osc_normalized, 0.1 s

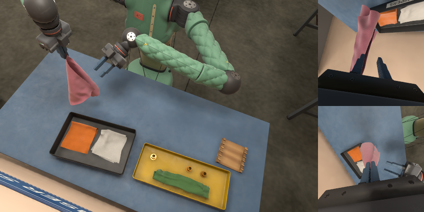R 765 -102 452, 0 0 -100, -99 13 0, 2. L 710 -3 332, 78 -44 -45, 49 87 0, 36. Base. Camera 1149 373 1089, -45 -8 -89, -35 93 9

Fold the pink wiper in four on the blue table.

[0.000, 0.000, 0.000, 0.000, 0.000, 0.000, 1.00, 0.054, -0.019, 0.033, -0.006, -0.010, -0.080, 0.34, 0.000, 0.000, 0.000]
